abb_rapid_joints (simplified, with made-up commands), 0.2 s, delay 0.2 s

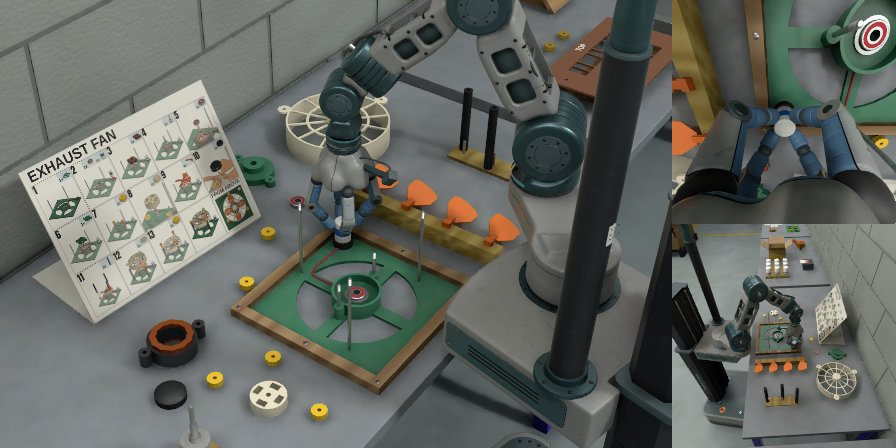R joints 34 -69 21 120 0 39 -21, 474 103 860, 0 0 -100, 55 83 0, 25, tips 0 -21 156, 23 0 156, 0 23 157, -21 0 156. Torso joints 578. Base. Camera -609 1089 2024, 58 -52 -63, -67 -74 0
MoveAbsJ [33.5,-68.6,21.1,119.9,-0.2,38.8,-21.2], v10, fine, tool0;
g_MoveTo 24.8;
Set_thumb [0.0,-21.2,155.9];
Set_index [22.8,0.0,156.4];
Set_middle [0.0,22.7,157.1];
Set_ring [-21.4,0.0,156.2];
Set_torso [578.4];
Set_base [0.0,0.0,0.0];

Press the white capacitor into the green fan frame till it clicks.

MoveAbsJ [33.3,-68.6,21.2,119.8,0.0,38.9,-21.2], v10, fine, tool0;
g_MoveTo 29.2;
Set_thumb [0.0,-22.9,155.5];
Set_index [25.0,0.0,156.3];
Set_middle [0.0,24.8,156.9];
Set_ring [-22.9,0.0,156.0];
